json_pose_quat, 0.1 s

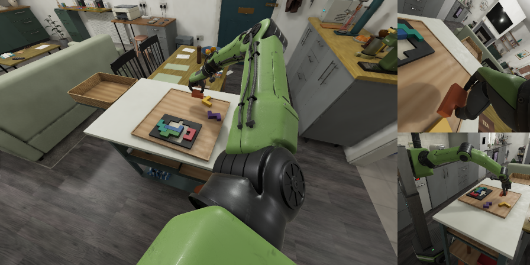R 514 -602 107, 9 -18 -98, 94 35 2, 27, tips 15 18 124, 15 74 125, 6 45 63, -10 43 56. Base. Head -53 52. Camera 95 -61 572, 37 -50 -78, -80 -60 0
{"arm": {"position": [0.514, -0.602, 0.107], "rotation": [0.089, 0.568, 0.817, -0.049], "gripper": 0.027, "thumb": [0.015, 0.018, 0.124], "index": [0.015, 0.074, 0.125], "middle": [0.006, 0.045, 0.063], "ring": [-0.010, 0.043, 0.056]}, "base": [0.000, 0.000, 0.000], "head": [-0.930, 0.902]}

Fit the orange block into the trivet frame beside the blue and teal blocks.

{"arm": {"position": [0.523, -0.562, 0.094], "rotation": [0.100, 0.574, 0.812, -0.030], "gripper": 0.011, "thumb": [0.016, 0.032, 0.122], "index": [0.017, 0.060, 0.123]}, "base": [0.000, 0.000, -0.001]}
